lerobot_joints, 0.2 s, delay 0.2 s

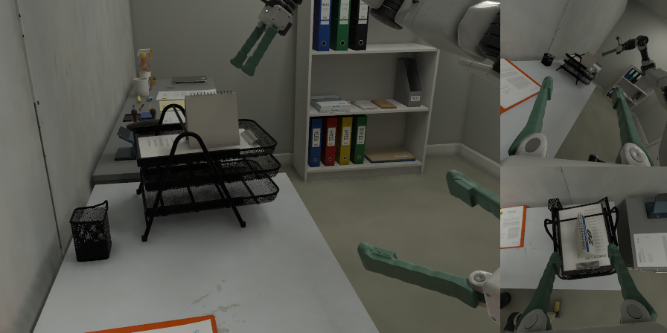R joints 150 79 -88 99 -83 1 -76, 609 -578 379, 58 7 -81, 13 -99 0, 100. L joints 47 59 -15 128 -33 17 -91, 518 163 321, 34 -94 -7, -85 -33 40, 124. Torso joints 363. Camera 761 580 561, -13 -92 -36, -99 15 -1
{"right_j1.pos": 150.1, "right_j2.pos": 79.3, "right_j3.pos": -87.6, "right_j4.pos": 99.2, "right_j5.pos": -83.0, "right_j6.pos": 1.3, "right_j7.pos": -76.2, "right_grip.pos": 80, "left_j1.pos": 47.3, "left_j2.pos": 58.9, "left_j3.pos": -14.5, "left_j4.pos": 128.2, "left_j5.pos": -32.7, "left_j6.pos": 16.9, "left_j7.pos": -90.7, "left_grip.pos": 100, "t1.pos": 363.4}

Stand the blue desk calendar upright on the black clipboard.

{"done": true}
